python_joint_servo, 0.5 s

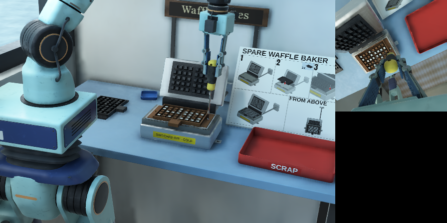R joints 43 34 1 86 0 61 -23, 436 -367 260, -1 1 -100, -32 -95 -1, 31. Torso joints 431. Base. Camera -1012 -571 713, 90 22 -39, 25 -97 4
arm.servo_j([0.743, 0.596, 0.010, 1.497, -0.002, 1.061, -0.406])
arm.gripper.move(0.031)
torso.move(0.431)
base.move(0.000, 0.000, 0.000)

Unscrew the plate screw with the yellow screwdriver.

arm.servo_j([0.564, 0.601, -0.245, 1.509, 0.165, 1.062, 0.609])
arm.gripper.move(0.021)
